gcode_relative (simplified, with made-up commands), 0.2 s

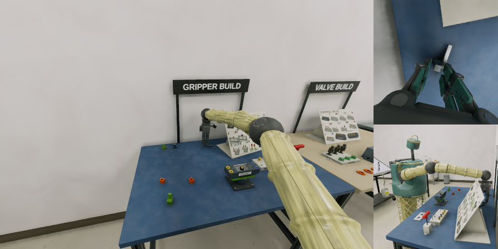R 1020 -180 40, -1 0 -100, -99 12 1, 30. Base. Camera 143 -3 559, 92 -3 -39, -3 -100 0

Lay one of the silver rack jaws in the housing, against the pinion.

G91 G1 X0.5 Y1.3 Z-0.5 A0.0 B0.0 C0.0 S0.0
